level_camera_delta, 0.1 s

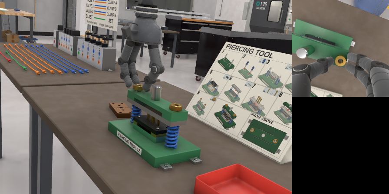R 3 206 903, -1 100 1, -73 -1 69, 32, tips 0 -28 176, 15 27 178, -15 26 177. Base. Camera 360, 3 27 96, 99 -10 0

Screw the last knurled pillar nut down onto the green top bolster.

R500500500500449499500t500500500i500500500m500499500 B500500500
